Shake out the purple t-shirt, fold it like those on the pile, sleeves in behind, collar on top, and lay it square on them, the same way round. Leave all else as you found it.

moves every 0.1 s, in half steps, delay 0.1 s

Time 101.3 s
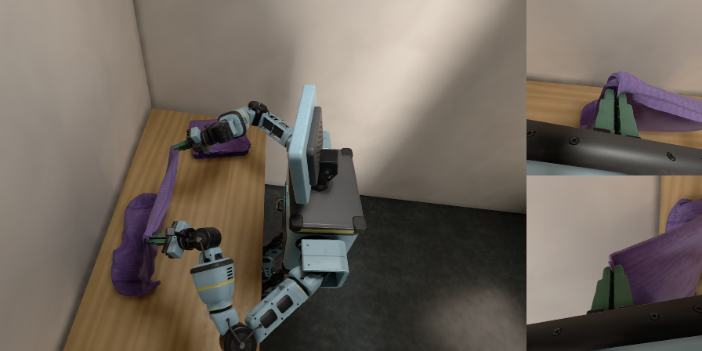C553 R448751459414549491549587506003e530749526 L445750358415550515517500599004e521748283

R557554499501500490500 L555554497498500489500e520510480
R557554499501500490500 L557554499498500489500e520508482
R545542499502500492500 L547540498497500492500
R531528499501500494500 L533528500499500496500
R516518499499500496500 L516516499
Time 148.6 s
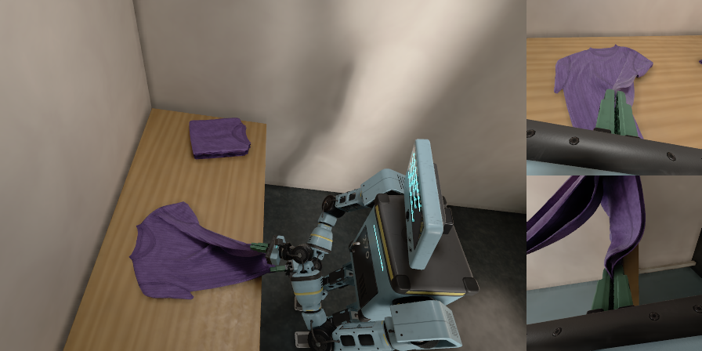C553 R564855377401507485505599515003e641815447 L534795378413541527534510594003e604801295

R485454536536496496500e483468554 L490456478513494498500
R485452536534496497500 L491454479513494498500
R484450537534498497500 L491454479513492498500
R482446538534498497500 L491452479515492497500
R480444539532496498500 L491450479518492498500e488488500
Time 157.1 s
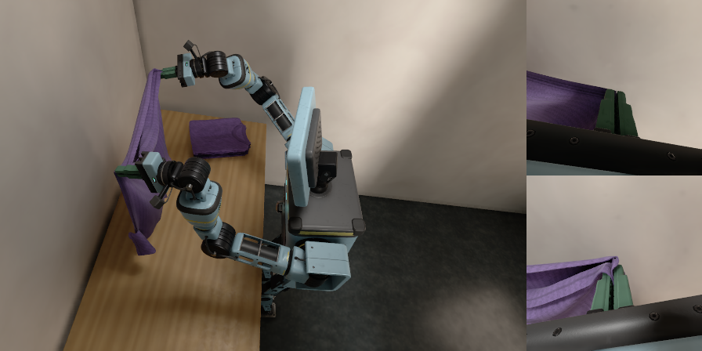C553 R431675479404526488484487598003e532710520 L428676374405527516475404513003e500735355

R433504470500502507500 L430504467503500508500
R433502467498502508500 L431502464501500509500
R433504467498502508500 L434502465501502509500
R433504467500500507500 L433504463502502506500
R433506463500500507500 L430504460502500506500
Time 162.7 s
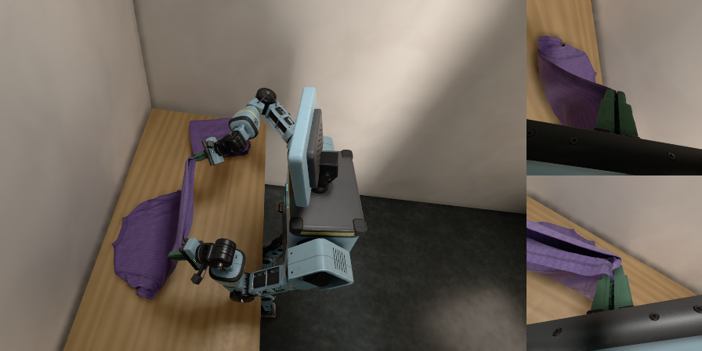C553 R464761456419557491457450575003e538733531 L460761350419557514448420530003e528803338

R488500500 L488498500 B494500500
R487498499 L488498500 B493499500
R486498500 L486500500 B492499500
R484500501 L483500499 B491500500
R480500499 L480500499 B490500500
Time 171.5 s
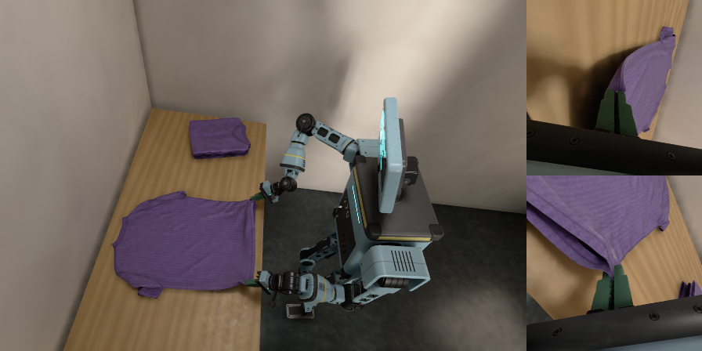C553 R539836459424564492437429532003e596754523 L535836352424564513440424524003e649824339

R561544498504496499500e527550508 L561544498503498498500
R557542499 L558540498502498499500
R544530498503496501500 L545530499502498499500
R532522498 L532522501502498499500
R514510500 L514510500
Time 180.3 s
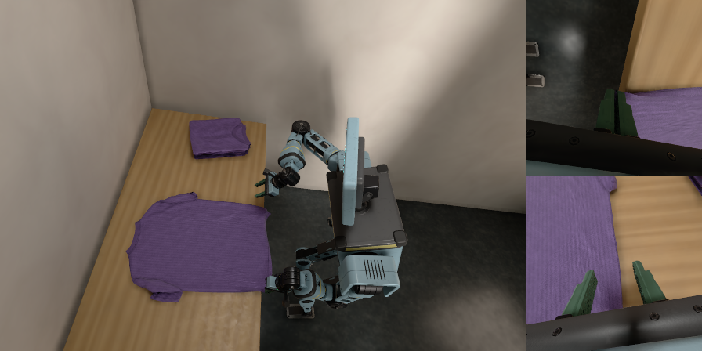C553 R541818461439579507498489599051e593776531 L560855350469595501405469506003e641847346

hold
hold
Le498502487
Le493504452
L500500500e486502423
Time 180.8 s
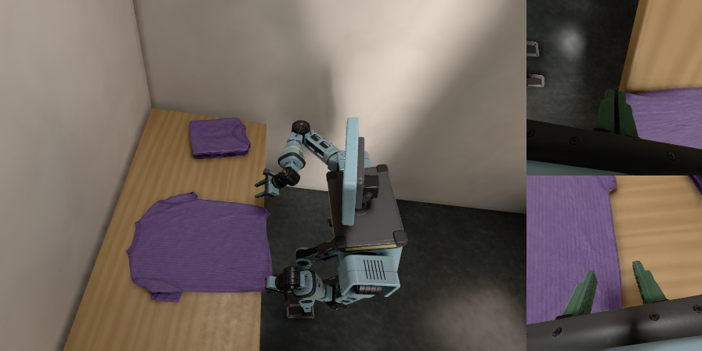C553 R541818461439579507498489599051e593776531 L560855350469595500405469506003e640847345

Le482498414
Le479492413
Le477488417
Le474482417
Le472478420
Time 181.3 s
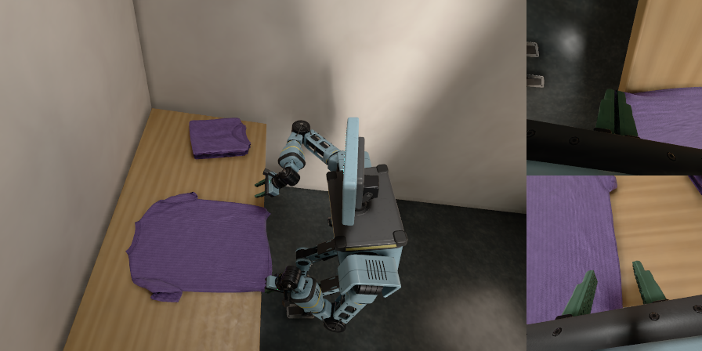C553 R541818461439579507498489599051e593776531 L560855350469595500405469506003e635846322

Le469474424
Le465470425
Le464466430
Le463460433
Le461456437
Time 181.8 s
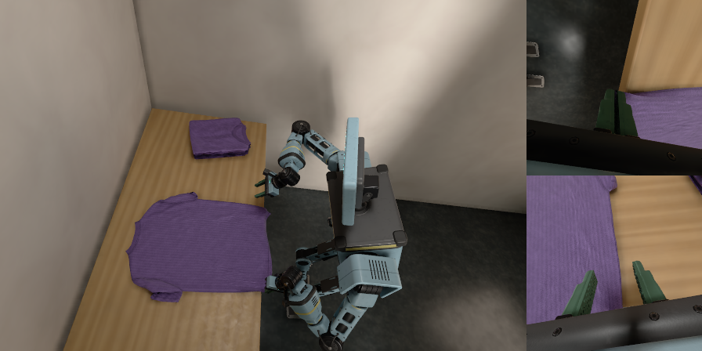C553 R541818461439579507498489599051e593776531 L560855350469595500405469506003e626838301

Le459454441
Le460452447
L502500499e459450453
Le462452460
hold
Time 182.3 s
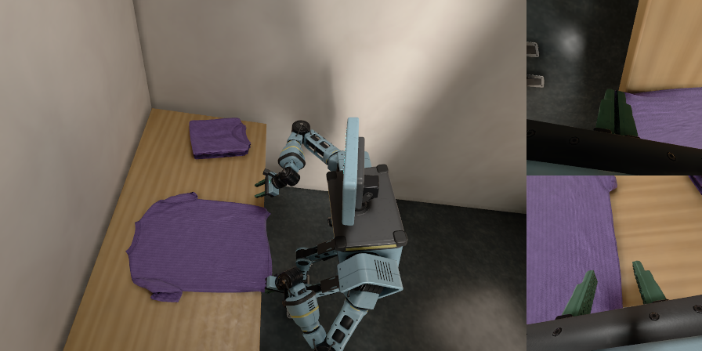C553 R541818461439579507498489599051e593776531 L560855350469595500405469506003e615825286

hold
hold
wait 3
B500500501
L499500503 B501499503
L499500503500502500500 B501499504
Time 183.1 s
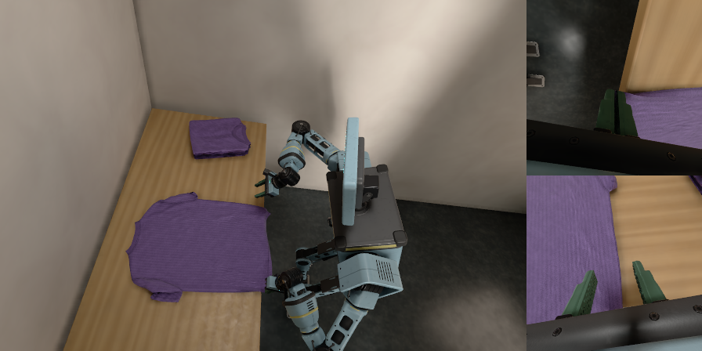C553 R541818461439579507497489599051e593776531 L560855350469595501405469506003e613821283

L498500504 B501498505
L498500504499502498500 B501498506
L498500504501504497500 B501498507
L498500504502504499500 B502498508
L498500504 B502497509
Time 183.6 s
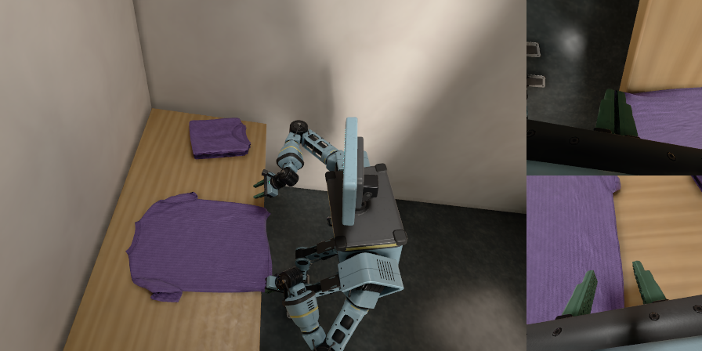C553 R539818460439579506495489599051e590776531 L560855350469595501405470507003e614822284

L497502507500504500500e491498501 B502497510
L497500509e489496502 B502496510
L496500508500504500500e493500504 B502496511
L497500509500506500500 B503496513
L497502509500506500500 B503496514
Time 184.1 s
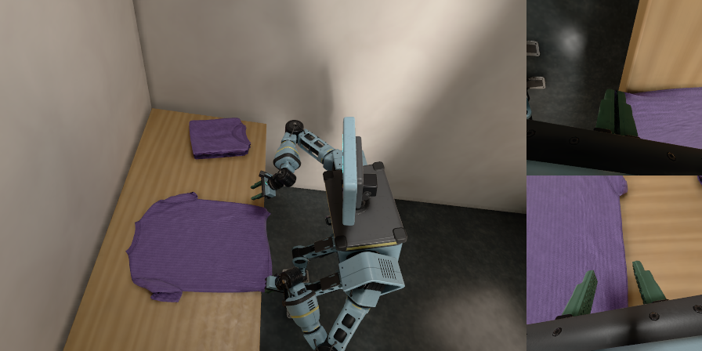C553 R536818457438579504492489599051e584776530 L560855350469595501405469506003e615822285

L495500511500506500500 B503496515
L495500511500506500500 B503495515
L496500512500506500500 B503495516
L496500512501508497500 B504495517
L495500511501508497500 B504494518
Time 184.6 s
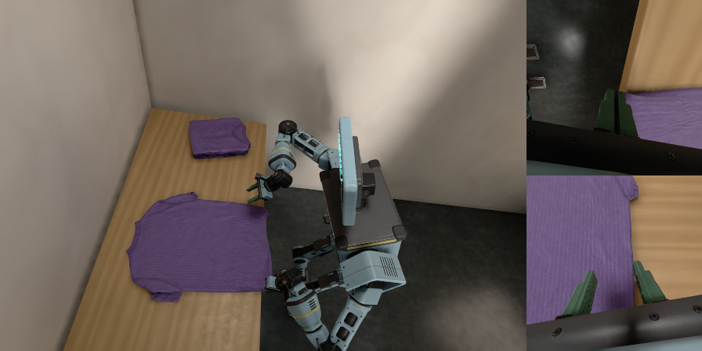C553 R531818453438579500486489598051e575776528 L560855350469595501405469506003e618822287

L493500512500508500500 B504494519
L495500515500508500500 B504494519
L494500513500508500500 B504494520
L494500513500508500500 B504494521
L494500513500508500500 B504493521
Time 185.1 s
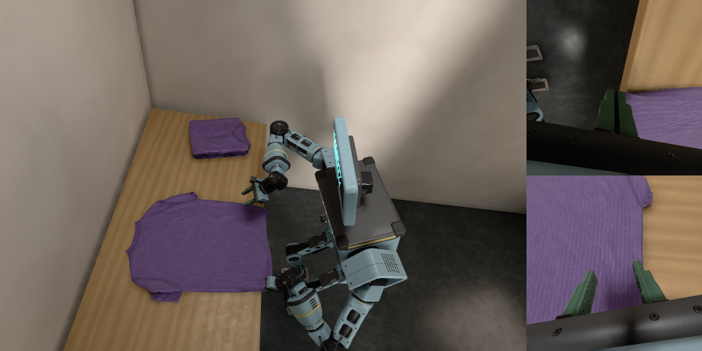C553 R525818447439579496479489597051e563776526 L560855350469595501405469507003e622823290

L493500514500508500500 B505493521
L494500516500508500500 B505493522
L494500516500508500500 B505493523
L493500514502510499500 B505493523
L494500516502510499500 B505493523
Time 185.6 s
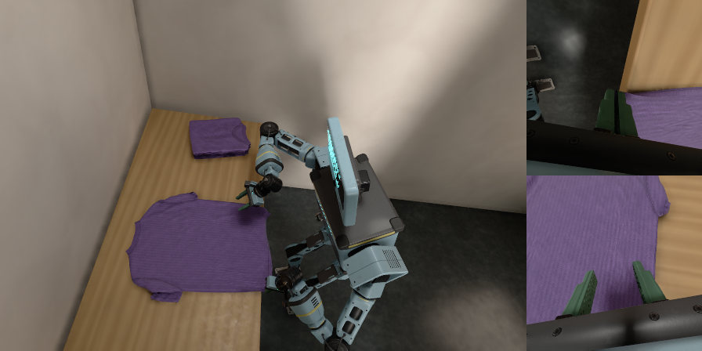C553 R519818439439579490470489595051e550776521 L560855350469595501405469507003e626824294

L494500516500508500500 B505493523
L494500516500508500500 B505492524
L494502516499510498500e485498503 B505492524
L492502517499510498500e484496501 B505493525
L491500515500510500500e486500504 B505493524
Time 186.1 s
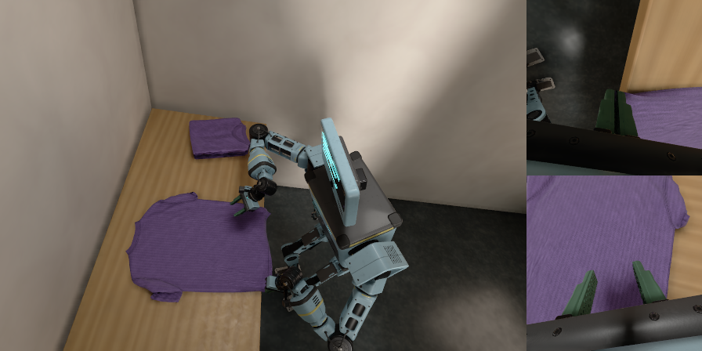C553 R513818431440579485462489592051e537776515 L560855351469595501405469507003e629824297

L494500516500510500500 B505492524
L495500518500510500500 B505492525
L492498517500510500500 B505493525
L493500514502510499500 B505493524
L493500514502510499500 B505492524
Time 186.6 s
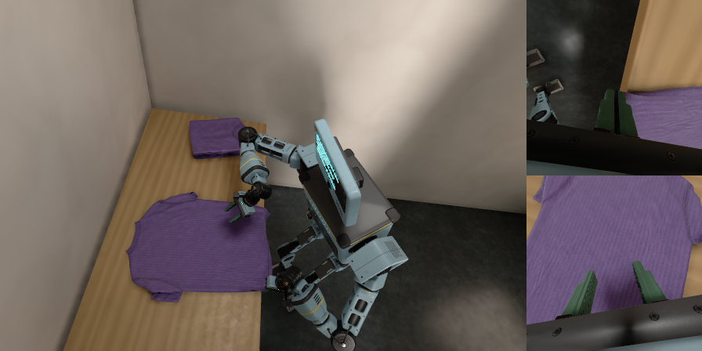C553 R508818422442579479453489588051e523776508 L560855351469595501405469507003e633825301

L492500517500510500500 B505492524
L493500519500510500500 B505492524
L494500516500508500500 B505493524
L494500516500508500500 B505493524
L494500516500510500500 B505493523
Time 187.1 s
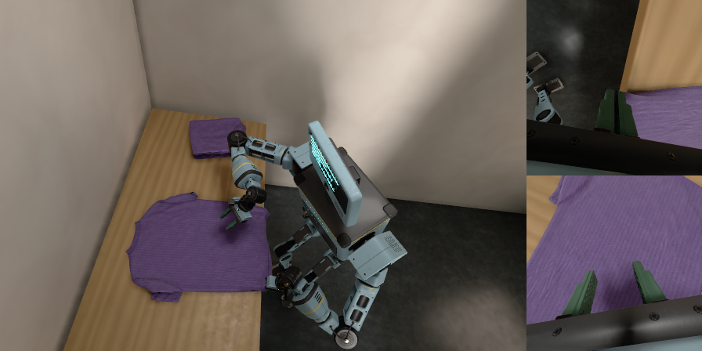C553 R504818412444579474445489583051e511776499 L560855351469595501405469507003e636825305

L493500514502510499500 B505493523
L493500514502508499500 B505493522
L494500513500508500500 B504493521
L495500515500508500500 B504493521
L495500515500508500500 B504494521
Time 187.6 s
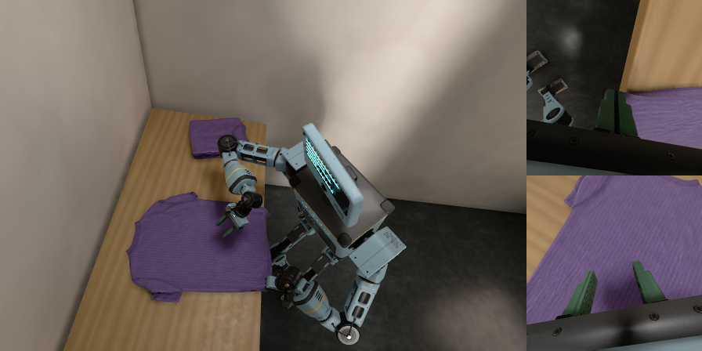C553 R501818403447579469438489578051e501776490 L560855350469595501405469507003e639826309

L494500513499508498500 B504494520
L493502512499508498500 B504494519
L494502513500508500500 B504494519
L496500512500506500500 B504494518
L495498511500506500500e491496497 B504495517
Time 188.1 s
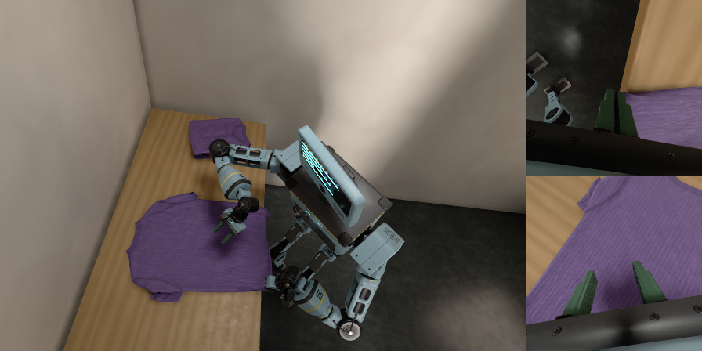C553 R499818395449579465432489573051e492776482 L560855351469595501405469507003e641826313

L495500511500506500500 B504495517
L497500509502506499500 B503495516
L498500511502506499500 B503495515
L495500511500506500500 B503496514
L496500508500506500500 B503496513
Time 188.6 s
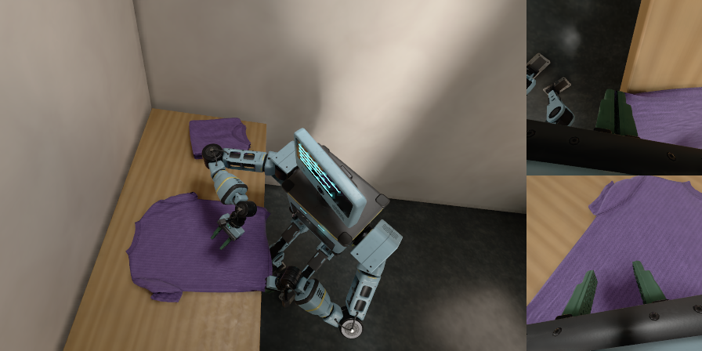C553 R498818388452579462428489568051e485776474 L560855350469595501405469506003e642826315

L497500507500504500500 B502496512
L498500508500504500500 B502496511
L498500508500504500500 B502497510
L496500505500504500500 B502498509
L498500504 B502498508
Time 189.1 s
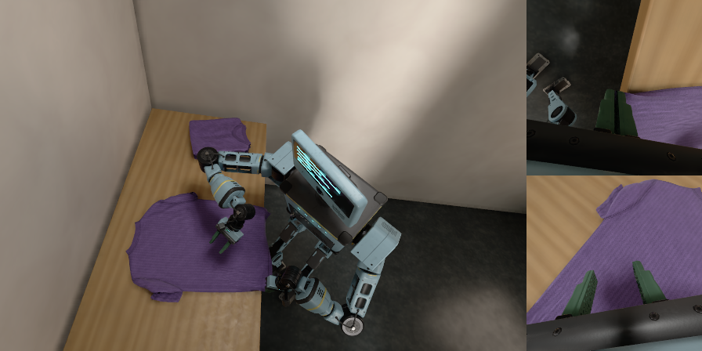C553 R497818383453579460425489565051e481776468 L560855351469595501405469507003e644826317

L498500504500502500500 B501498507
L499500506499504498500 B501498506
B501498505
L498500501 B501498504
L498500501
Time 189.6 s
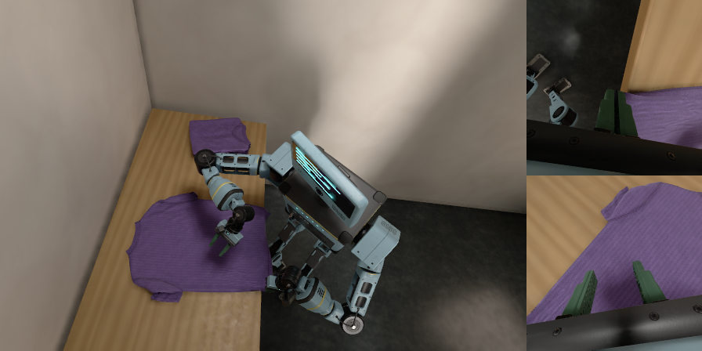C553 R497818380454579458423489563051e478776465 L560855350469595501405469507003e644826318

B500500501
hold
hold
hold
hold
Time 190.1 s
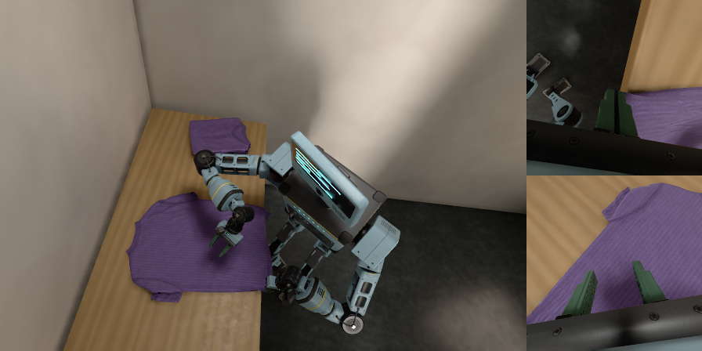C553 R497818379455579458423489563051e478776465 L560855350469595501405469507003e644826318

R483504492500506500500 L500500500
R462510482499512498500
R441516472496516498500
R423518467496520498500
R416520464496524498500
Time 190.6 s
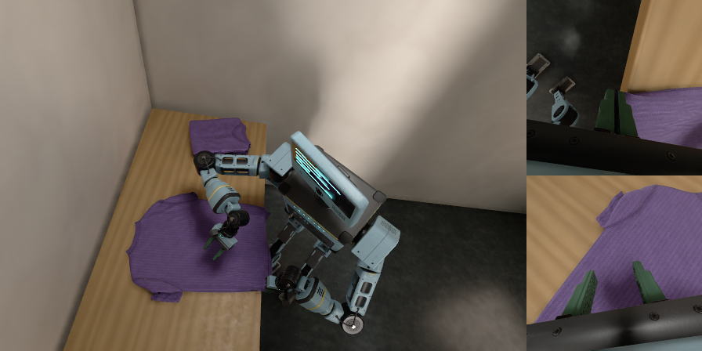C553 R489820376452579461428490569051e478777463 L560855350469595500405469506003e644826318

R415520462496526498500
R417518461497524499500
R417518461496524501500
R418520463494524499500
R418520463496524498500
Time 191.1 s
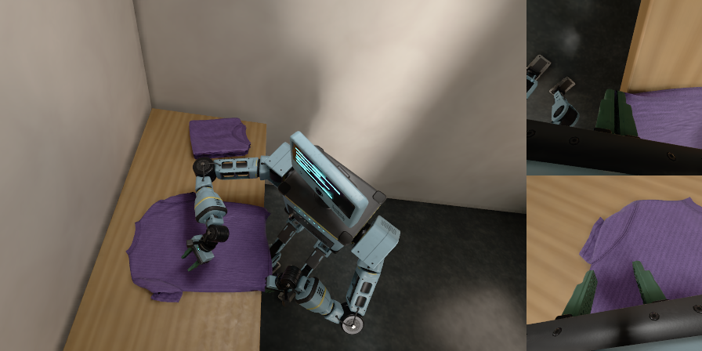C553 R466825365445578471446494584051e478780456 L560855350469595500405469506003e644826318

R418520463496524498500e504502452
R417520461494524499500
R418520463496524501500
R424518464497522499500
R437514470497518499500
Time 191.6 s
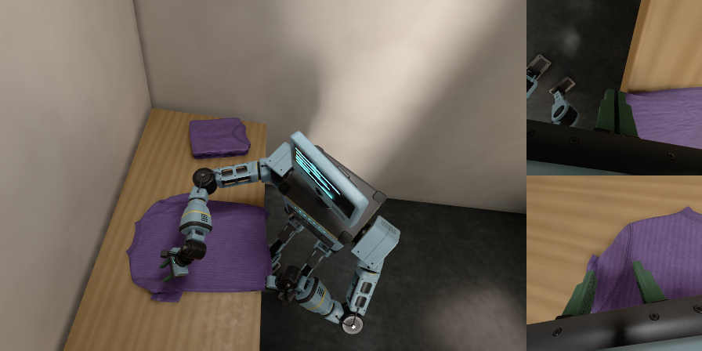C553 R443831355441579481467498594051e480782442 L560855350469595500405469506003e644826318

R454510478497514499500
R478504488
R492500496
R499498498
hold
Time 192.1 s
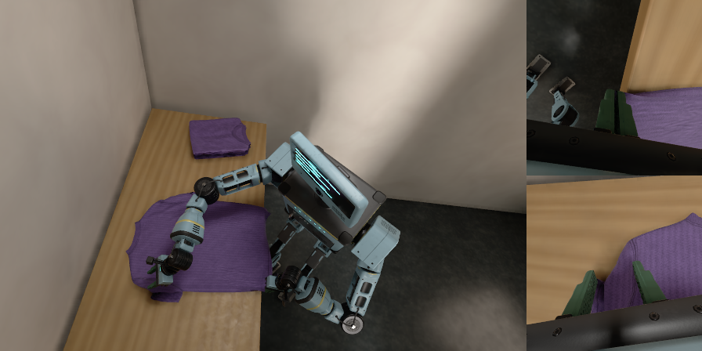C553 R432834350440579486477500597051e483783432 L560855350469595500405469507003e644826318

hold
hold
R504508492500502500476
R511520483500504500500
R516532473500506500500
R521538467500506500500
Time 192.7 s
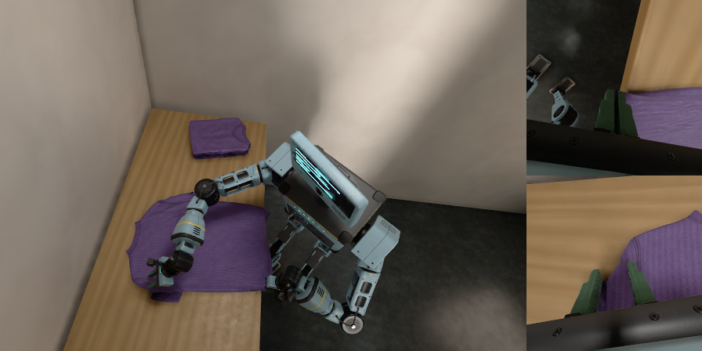C553 R433836349440579487478500598029e484784430 L560855350469595500405469506003e644826318

R523540466500508500500
R520540465500508500500
R517532472500506500500
R513522480
R506512491
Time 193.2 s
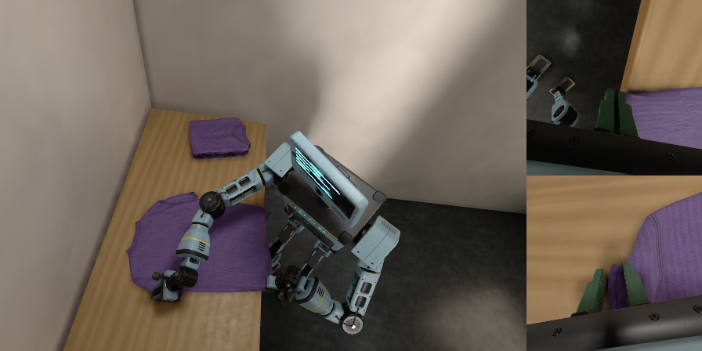C553 R438846340439579491485500599027e491789417 L560855350469595500405469506003e644826318

hold
R500500500
hold
R499500498500502500494
R497504499
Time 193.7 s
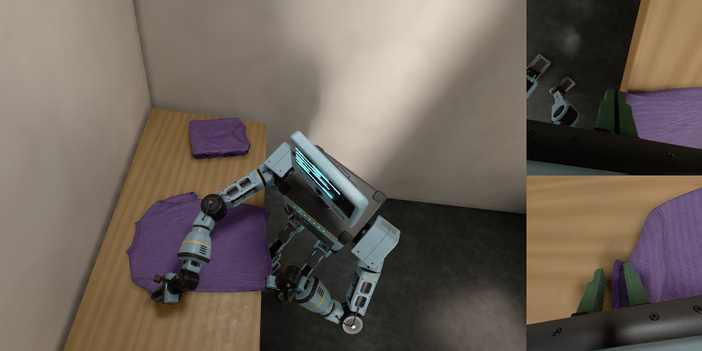C553 R439848338439579491485500599027e492789416 L560855350469595500405469506003e644826318

R494510499500504500500
R492518498500506500500
R493524497500508500500
R494526499
R496524501
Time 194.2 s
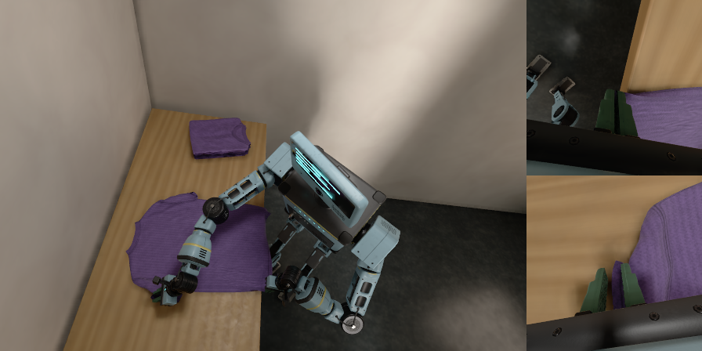C553 R438851338439579494490500600021e495791412 L560855350469595500405469506003e644826318

R497520502
R500516500
R500508500
hold
hold
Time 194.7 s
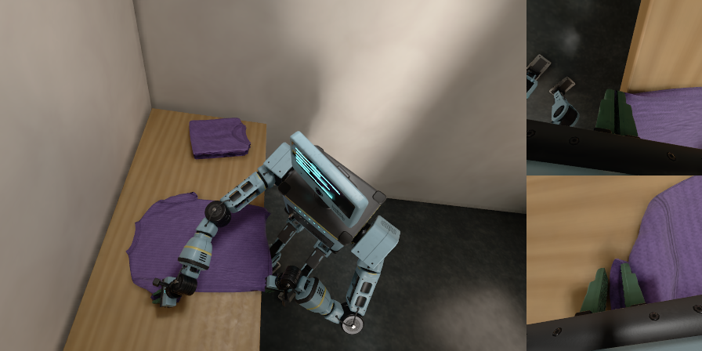C553 R437856338439579494491500600020e497793410 L560855350469595500405469506003e644826318

hold
R500500500500500500490
R500500500500500500490
R500500500500500500495
R500500500500500500495
hold
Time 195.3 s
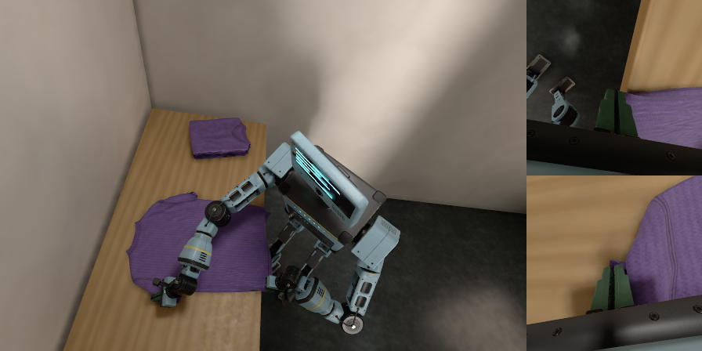C553 R437856338439579494491500600003e497793410 L560855350469595500405469506003e644826318

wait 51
R501490497 L500496500497508499500
R504478495 L501492502496516501500
R507464496 L502488503493524500500
R509458496500498500500 L502486506490532499500
R508454497 L500484507490534499500
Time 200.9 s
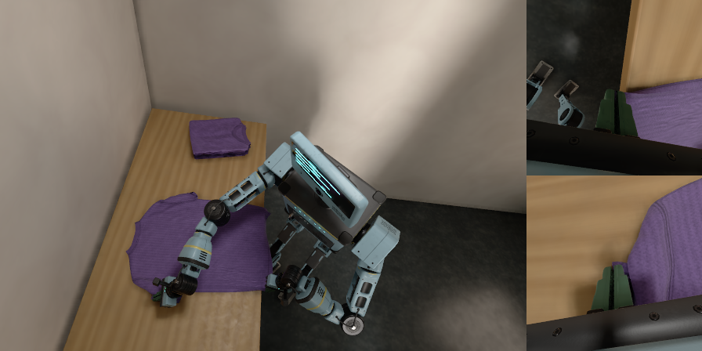C553 R438852337439579494491500600003e496791411 L560853351469595501407470518003e643825317

R507452500 L500484507490534499500
R509452503e480474518 L501482509490534499500
R509452511501500497500e478470521 L502482511490536499500
R509450521e477476530 L502480513490536499500
R509450528501500497500 L501478516489534502500
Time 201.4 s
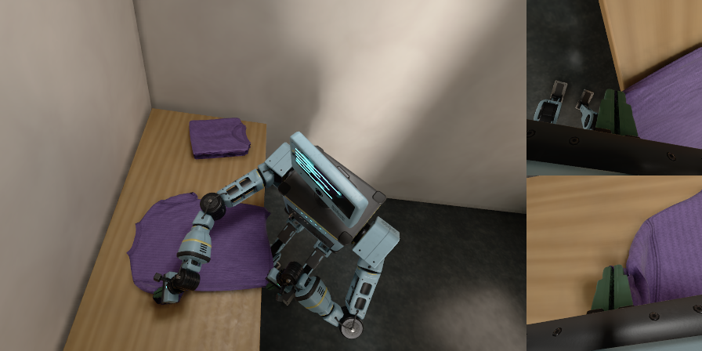C553 R440839338439579494490500599003e491785415 L560849353470595501418473551003e639820313

R509456532 L502482518491534501500
R507458536501500497500 L501482516490534499500e480478487
R505464537499500496500 L500486519488534500500
R504472536 L500488519488534500500
R505476537501502497500 L500488519490534499500
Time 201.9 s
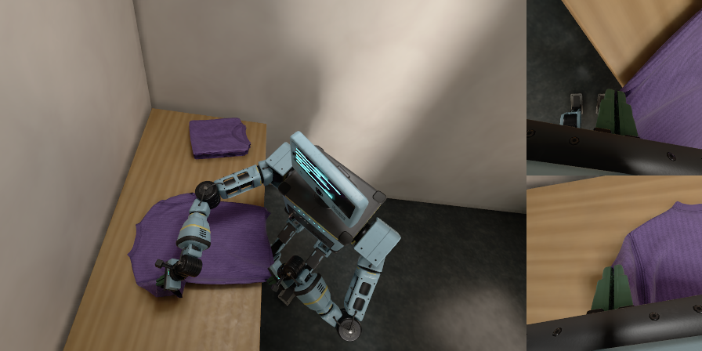C553 R443826347441581493489500599003e484780426 L561843358469595501439480577003e634815310

R504476538502504496500 L500488519490536499500
R503478541501504494500 L500490519488536500500
R504482546 L502492521490534499500
R503484548501502497500 L502492521490534499500
R504486550499504496500 L500492522488534500500
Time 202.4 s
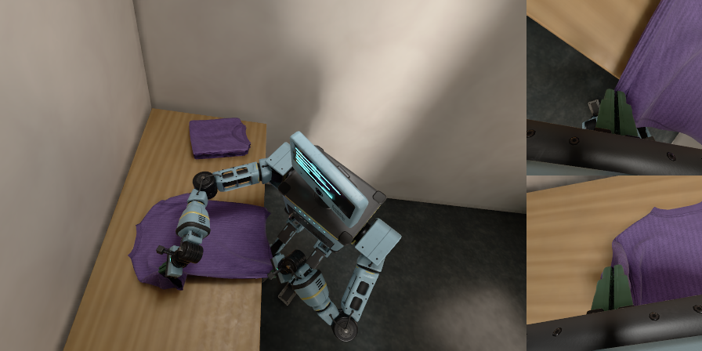C553 R444820358444583495491500600003e480778437 L561841363470595501468489594003e629811309

R502488551499504496500 L501494523488534500500
R501492552502502496500 L501496523491532501500
R502496544502502496500 L500498519493528500500e482484498
R503498529 L502498513494520499500
R501500516 L500498507497510499500
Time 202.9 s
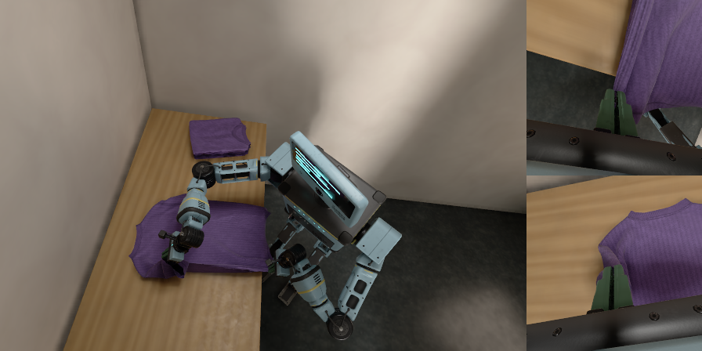C553 R445817372447585497494500600003e478776449 L561839369469595501499499600003e623808309

L499500503
hold
hold
hold
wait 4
R498502504 L501500504498508501500
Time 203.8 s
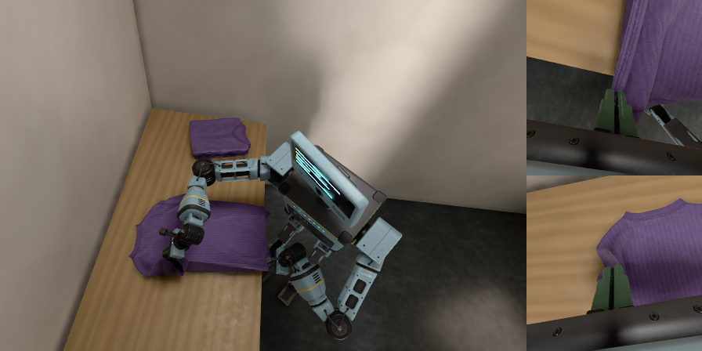C553 R445817374447585497494500600003e478776451 L561839370470595501503500600003e622807309

R497506509 L501502509496516501500
R494510516 L502502513491524501500
R492512520 L499504517488532500500
R491516523 L499504517490534499500
R491518523 L501506516490534499500
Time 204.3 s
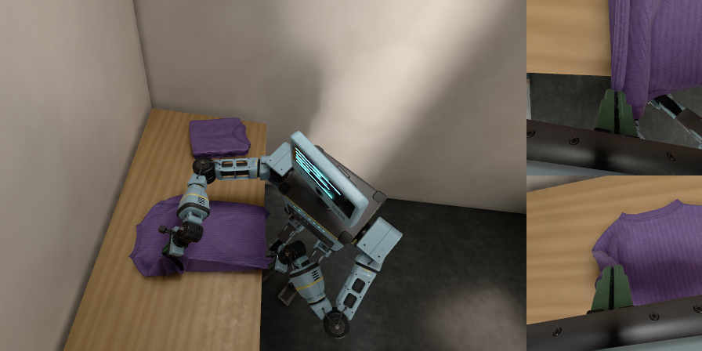C553 R443819377447585497494500600003e478777454 L561840373469595501524507597003e619805309

R491520523 L502508518490534499500
R493520522 L500508519490534499500
R494520523 L501510516490534499500
R493522526 L501508516489534502500
R493524526 L501510516489534502500e482484502
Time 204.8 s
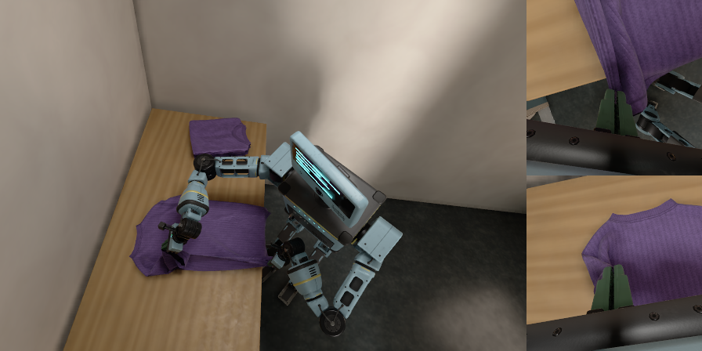C553 R441825384447585497494500600003e478779461 L561842378470595501553516583003e615803310

R494526528 L501512516490534499500
R494528528 L500514514490534499500
R494530530 L499514517490534499500
R495534529 L501516516488532500500
R495534529 L500516514489532502500
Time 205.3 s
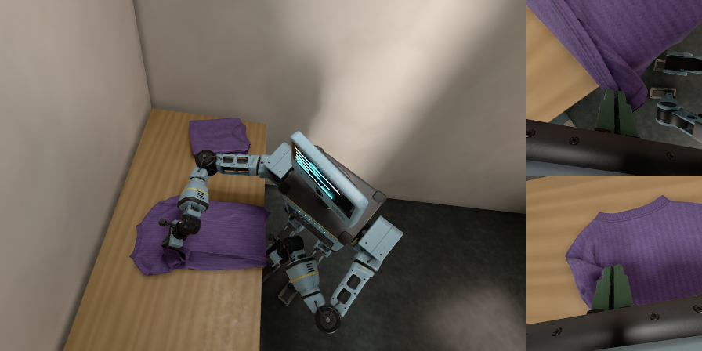C553 R440833392447585497494500600003e479780468 L561846383470595501577524560003e610799311

R498536526 L500516512491534501500
R497538524 L502518511490534499500
R496540519e504502517 L499518510490534499500
R496542519 L499518510488534500500
R498544518 L502518506488534500500
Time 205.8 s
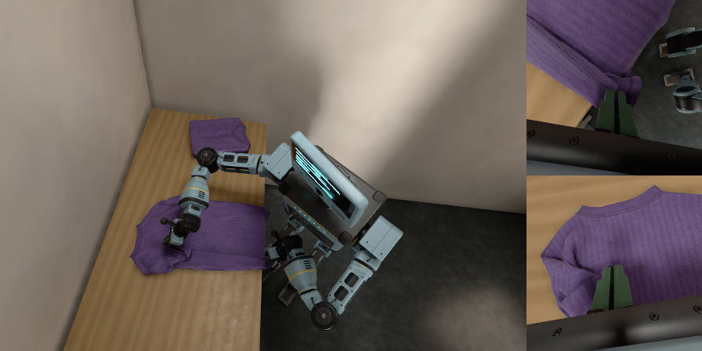C553 R439843398447585497494500600003e480782474 L561851386469595501591529529003e606797313

R500544514499500498500 L501516504491532501500
R499536510 L501514504493526500500e489484502
R500528507 L502510503494518499500
R499514503 L501506502497510499500
R501506502 L500502500
